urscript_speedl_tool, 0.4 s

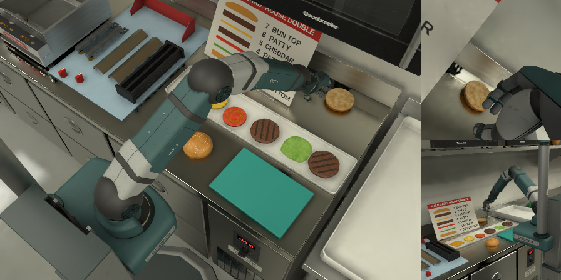R 308 1067 863, 8 100 6, 79 -10 61, 25, tips 16 26 124, 21 65 125, 4 67 125. Base. Camera 1207, -3 84 55, 100 3 0

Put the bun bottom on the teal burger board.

speedl(in_tool([-0.026, 0.205, 0.095, -0.34, 0.00, 0.04]), a=5)
rq_move(177)
set_thumb([-0.002, -0.023, 0.007])
set_index([0.000, 0.023, 0.004])
set_middle([0.000, 0.010, 0.004])
set_base([0.000, 0.000, 0.000])
